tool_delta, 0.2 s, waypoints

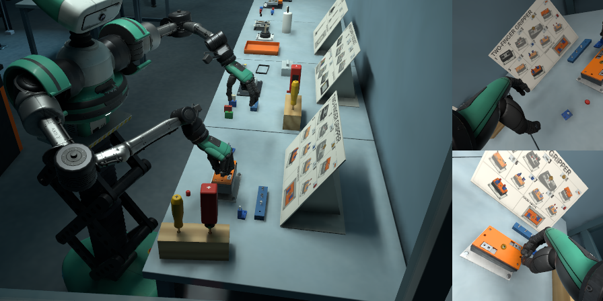R -15 778 1055, 1 100 1, 99 -1 -16, 1, tips 15 39 124, 23 54 125, 7 57 126, -10 41 61, -21 37 55. L 56 679 1351, 1 100 -1, -90 1 44, 70, tips 15 -4 124, 24 -90 125, 6 -89 125, -10 -40 66, -21 -39 59. Base. Camera 883, 0 55 83, 100 0 0

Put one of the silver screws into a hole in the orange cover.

R501498505501500500499t500503499i499499499m500498499r500500501l500500500 L500500500500500500501t500500500i500500500m500500500r500500500l500500499 B500500500
